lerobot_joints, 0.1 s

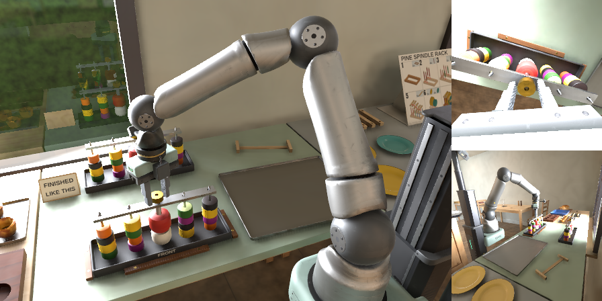R joints 94 34 67 108 -35 62 -125, 376 -323 163, 0 0 -100, -93 -36 0, 39. Torso joints 470. Base. Camera 467 358 718, -31 -79 -53, -93 36 1
{"j1.pos": 94.4, "j2.pos": 33.6, "j3.pos": 66.7, "j4.pos": 108.5, "j5.pos": -35.3, "j6.pos": 61.8, "j7.pos": -124.7, "grip.pos": 35, "t1.pos": 470.5, "forward.pos": 0.0, "left.pos": 0.0, "turn_left.pos": 0.0}

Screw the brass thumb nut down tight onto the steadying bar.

{"j1.pos": 94.4, "j2.pos": 33.7, "j3.pos": 66.8, "j4.pos": 108.4, "j5.pos": -35.3, "j6.pos": 61.8, "j7.pos": -125.1, "grip.pos": 35, "t1.pos": 470.5, "forward.pos": 0.0, "left.pos": 0.0, "turn_left.pos": 0.0}
